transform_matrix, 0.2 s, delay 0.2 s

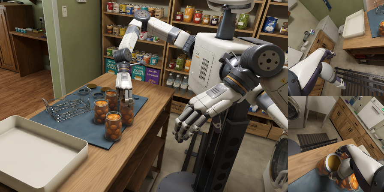R 449 -84 136, 0 0 -100, 3 100 0, 66, tips 15 6 124, 23 88 126, 7 87 125, -10 43 56, -22 41 51. L 350 417 314, 0 0 -100, -100 0 0, 96, tips 15 12 123, 21 -106 124, 4 -106 125, -13 -107 122, -28 -104 102. Base. Camera 612 801 623, -24 -86 -45, -97 23 8
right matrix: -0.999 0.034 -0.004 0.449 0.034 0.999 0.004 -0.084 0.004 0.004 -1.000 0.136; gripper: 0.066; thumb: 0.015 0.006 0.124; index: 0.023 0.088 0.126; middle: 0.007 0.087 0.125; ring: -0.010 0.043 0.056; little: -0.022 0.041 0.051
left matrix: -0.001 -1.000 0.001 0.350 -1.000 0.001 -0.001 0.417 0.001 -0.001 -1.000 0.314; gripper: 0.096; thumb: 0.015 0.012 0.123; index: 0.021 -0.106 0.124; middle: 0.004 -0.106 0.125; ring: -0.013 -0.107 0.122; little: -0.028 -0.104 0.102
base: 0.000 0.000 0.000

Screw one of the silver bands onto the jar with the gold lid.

right matrix: -0.997 0.071 -0.003 0.449 0.071 0.997 0.005 -0.083 0.004 0.005 -1.000 0.135; gripper: 0.079; thumb: 0.015 -0.001 0.124; index: 0.023 0.095 0.126; middle: 0.007 0.094 0.125; ring: -0.010 0.042 0.058; little: -0.022 0.041 0.053
left matrix: -0.001 -1.000 0.001 0.351 -1.000 0.001 -0.001 0.417 0.001 -0.001 -1.000 0.314
